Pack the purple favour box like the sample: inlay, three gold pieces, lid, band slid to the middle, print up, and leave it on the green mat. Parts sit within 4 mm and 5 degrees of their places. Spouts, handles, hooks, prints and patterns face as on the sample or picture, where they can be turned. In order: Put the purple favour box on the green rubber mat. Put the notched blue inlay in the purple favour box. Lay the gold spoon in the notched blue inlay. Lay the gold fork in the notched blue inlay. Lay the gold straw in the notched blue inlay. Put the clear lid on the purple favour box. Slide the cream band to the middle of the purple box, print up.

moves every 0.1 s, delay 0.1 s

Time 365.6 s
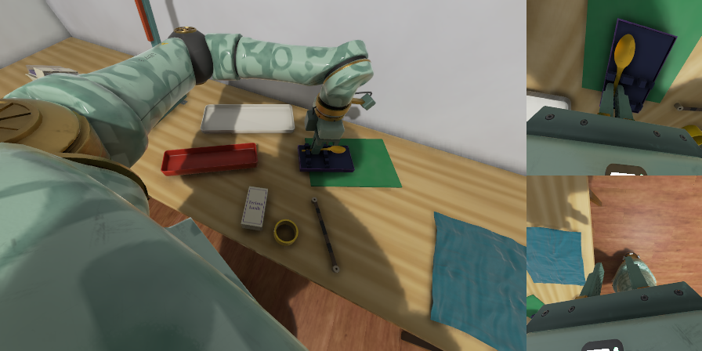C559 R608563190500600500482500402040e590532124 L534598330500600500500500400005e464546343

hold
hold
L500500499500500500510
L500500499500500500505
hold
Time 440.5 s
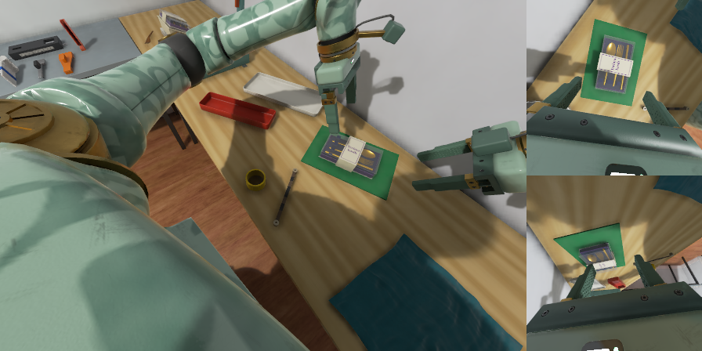C559 R578578299450582529450500413070e607540211 L546573335537590479449501414109e458548343

hold
hold
hold
hold
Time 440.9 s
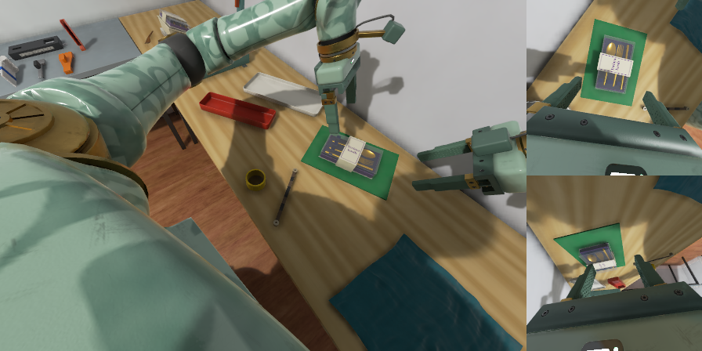C559 R578578299450582529450500413070e607540211 L546573335537590479449501414109e458548343

done
